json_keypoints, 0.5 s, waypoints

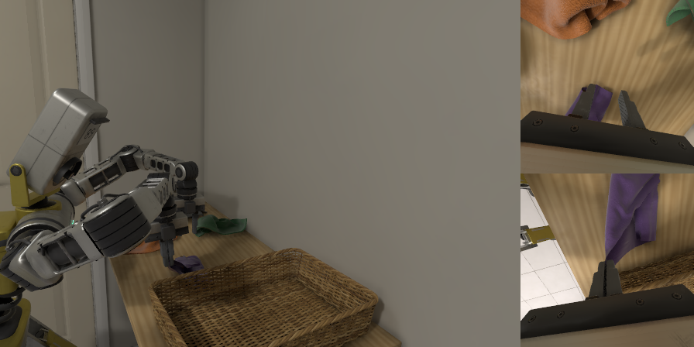R 338 -167 109, 8 1 -100, 100 6 8, 2. L 448 80 86, 0 0 -100, 100 6 0, 40. Base. Camera 181 -1028 532, 43 88 -21, 90 -43 4
{"right": {"points": [328.9, -167.3, 228.3, 327.5, -167.2, 107.8, 349.1, -165.9, 109.5]}, "left": {"points": [448.0, 79.2, 206.2, 478.2, 81.4, 86.2, 418.3, 77.7, 86.1]}, "base": [0.0, 0.0, 0.000]}

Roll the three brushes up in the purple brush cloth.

{"right": {"points": [325.2, -167.4, 226.4, 324.3, -167.4, 106.0, 344.6, -166.2, 107.6]}, "left": {"points": [444.4, 80.9, 207.2, 474.1, 83.2, 87.1, 414.2, 79.4, 87.2]}}
